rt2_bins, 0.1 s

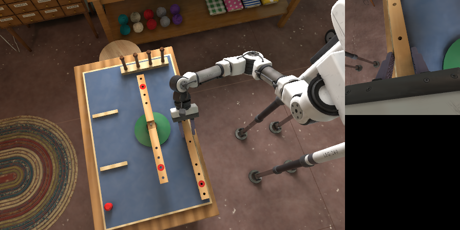R 632 -69 29, -1 76 -65, 100 1 1, 38. Base. Camera 756 177 1062, -7 -31 -95, -97 22 0

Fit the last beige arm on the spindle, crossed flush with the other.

0 128 128 128 128 127 128 255 128 128 128
